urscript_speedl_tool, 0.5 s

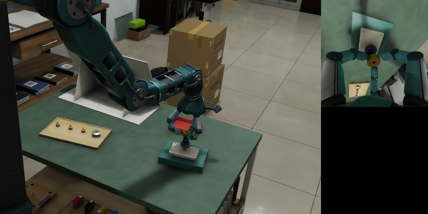R 145 769 1223, -11 98 -18, -53 -21 -82, 37, tips 0 -27 137, 23 13 136, -23 13 136. Base. Camera 871, 4 47 88, 100 -7 0

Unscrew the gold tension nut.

speedl(in_tool([0.001, -0.003, -0.001, 0.00, 0.02, -0.11]), a=5)
rq_move(237)
set_thumb([0.000, 0.009, -0.002])
set_index([-0.010, -0.007, -0.001])
set_middle([0.010, -0.007, -0.001])
set_base([0.000, 0.000, 0.000])
